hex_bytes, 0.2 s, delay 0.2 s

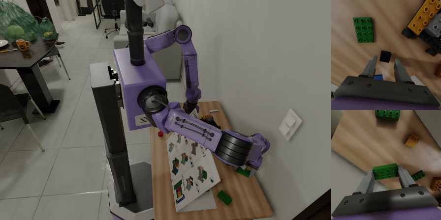R 420 852 526, 0 100 0, -85 0 53, 62. L 187 882 926, 0 100 0, 66 0 -75, 48. Base. Camera 934, 2 66 75, 100 -3 0

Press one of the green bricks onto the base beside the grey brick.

61A9517C68048066B278C8008008008008008007C9800800800
